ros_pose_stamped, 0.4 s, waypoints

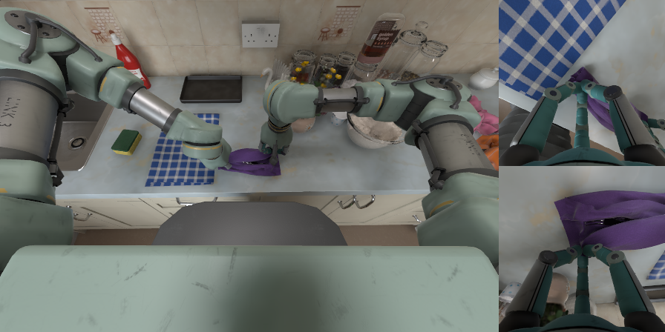R 447 -77 973, 15 0 -99, 62 78 9, 1, tips 0 -7 146, 8 6 146, -7 6 147. L 421 98 957, 38 0 -92, 89 -26 37, 0, tips 0 5 147, 1 -5 145, -10 -5 146. Base. Head 0 60. Camera 93 0 1482, 50 0 -87, 0 -100 0
right_pose: {position: {x: 0.4472, y: -0.0767, z: 0.9734}, orientation: {x: 0.331, y: 0.941, z: 0.024, w: 0.072}}
right_gripper: {position: 0.0014}
right_thumb: {thumb_x: 0.0000, thumb_y: -0.0075, thumb_z: 0.1463}
right_index: {index_x: 0.0080, index_y: 0.0060, index_z: 0.1464}
right_middle: {middle_x: -0.0065, middle_y: 0.0056, middle_z: 0.1465}
left_pose: {position: {x: 0.4214, y: 0.0977, z: 0.9569}, orientation: {x: 0.778, y: 0.598, z: 0.152, w: 0.120}}
left_gripper: {position: 0.0000}
left_thumb: {thumb_x: 0.0000, thumb_y: 0.0054, thumb_z: 0.1468}
left_index: {index_x: 0.0007, index_y: -0.0049, index_z: 0.1455}
left_middle: {middle_x: -0.0097, middle_y: -0.0051, middle_z: 0.1463}
base: {forward: 0.0000, left: 0.0000, turn_left: 0.000}
head: {pan: 0.002, tilt: 1.048}

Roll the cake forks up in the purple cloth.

right_pose: {position: {x: 0.4235, y: -0.0792, z: 0.9786}, orientation: {x: 0.329, y: 0.935, z: 0.041, w: 0.125}}
right_gripper: {position: 0.0469}
right_thumb: {thumb_x: 0.0000, thumb_y: 0.0252, thumb_z: 0.1207}
right_index: {index_x: -0.0298, index_y: -0.0169, index_z: 0.1075}
right_middle: {middle_x: 0.0301, middle_y: -0.0178, middle_z: 0.1068}
left_pose: {position: {x: 0.4245, y: 0.0984, z: 0.9662}, orientation: {x: 0.778, y: 0.598, z: 0.152, w: 0.119}}
left_gripper: {position: 0.0244}
left_thumb: {thumb_x: 0.0000, thumb_y: -0.0161, thumb_z: 0.1330}
left_index: {index_x: -0.0214, index_y: 0.0121, index_z: 0.1248}
left_middle: {middle_x: 0.0164, middle_y: 0.0098, middle_z: 0.1268}
